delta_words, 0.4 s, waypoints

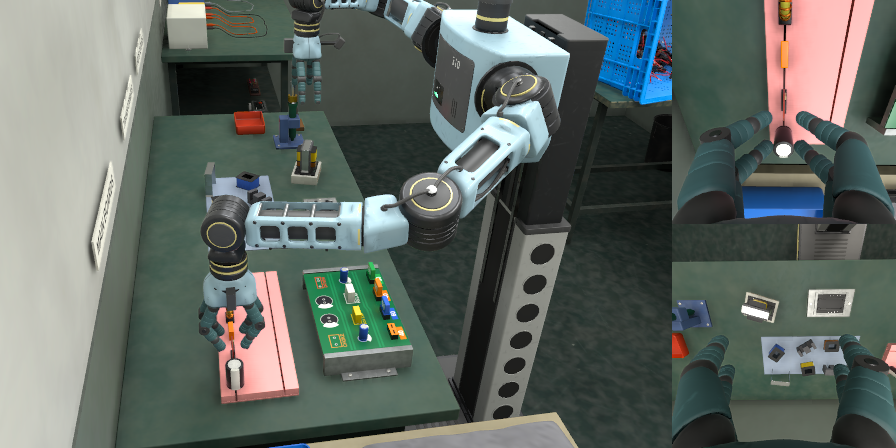R -51 549 1520, 0 100 0, 19 0 -98, 112, tips 19 -66 131, 19 66 131, -19 66 131, -19 -66 131. L -144 736 831, 0 100 0, 98 0 19, 24, tips 19 20 131, 19 -20 131, -19 -20 131, -19 20 131. Base. Camera 826, 2 52 85, 100 -4 0

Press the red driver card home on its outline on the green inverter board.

R right 0 L left 1 down 23 cw 1 close 16t500492498i500514495m500514495r500486495 B500500500
